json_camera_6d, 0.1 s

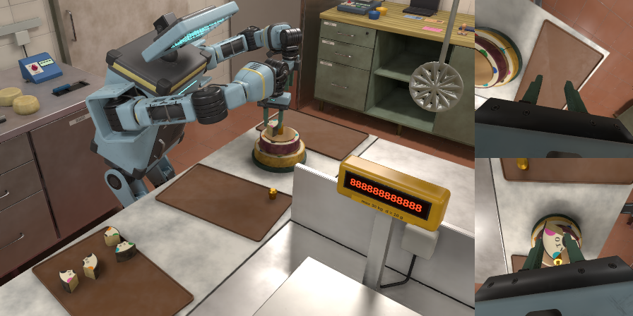R 130 -125 1671, 0 84 54, -95 -16 25, 40. L 215 -307 1936, 1 84 54, 42 -50 76, 44. Base. Camera 1003, -1 -84 -54
{"right": {"position": [0.130, -0.125, 1.671], "rotation": [-0.298, 0.517, -0.802, -0.955, -0.160, 0.251], "gripper": 0.040}, "left": {"position": [0.215, -0.307, 1.936], "rotation": [-0.909, -0.218, 0.355, 0.416, -0.495, 0.763], "gripper": 0.044}, "base": [0.000, 0.000, 0.000]}

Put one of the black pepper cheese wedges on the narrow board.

{"right": {"position": [0.138, -0.133, 1.682], "rotation": [-0.297, 0.520, -0.801, -0.955, -0.156, 0.253], "gripper": 0.038}, "left": {"position": [0.215, -0.307, 1.936], "rotation": [-0.909, -0.218, 0.355, 0.416, -0.495, 0.763], "gripper": 0.044}, "base": [0.000, 0.000, 0.000]}
